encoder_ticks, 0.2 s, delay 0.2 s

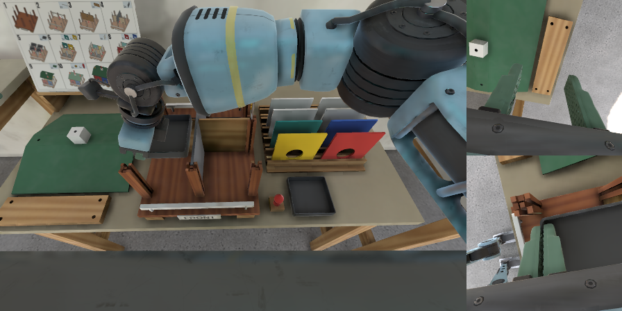R joints 125 -9 -101 80 -76 58 -6, 430 204 960, -1 37 -93, 100 2 0, 2. L joints 146 72 -99 107 -75 107 -52, 424 410 1103, -1 1 -100, -100 -2 1, 50. Torso joints 420. Base. Head 0 56. Camera 178 0 1316, 57 0 -82, 0 -100 0
3470,1951,898,2953,1184,2709,1980,2,3714,2869,918,3269,1199,3267,1452,50,420,0,0,2048,2047,2680

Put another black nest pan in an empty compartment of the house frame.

3409,1939,834,2944,1136,2638,1984,0,3713,2869,917,3270,1199,3266,1453,50,421,0,0,2048,2047,2680
